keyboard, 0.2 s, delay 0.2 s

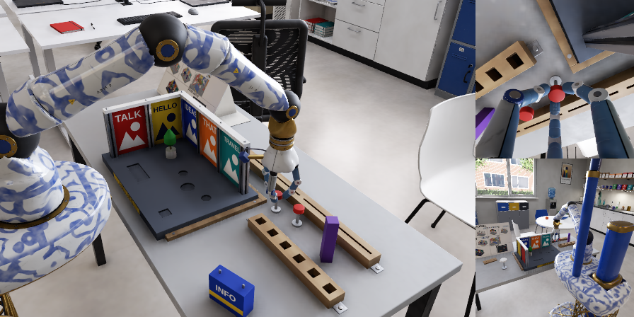R 116 676 894, 0 100 0, 45 -1 89, 25, tips 0 -17 147, 20 11 146, -18 10 147. Base. Camera 735, 1 54 84, 100 -2 0

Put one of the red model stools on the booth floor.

> x17 thumb 0 7 -4 index -10 -6 -5 middle 9 -6 -5
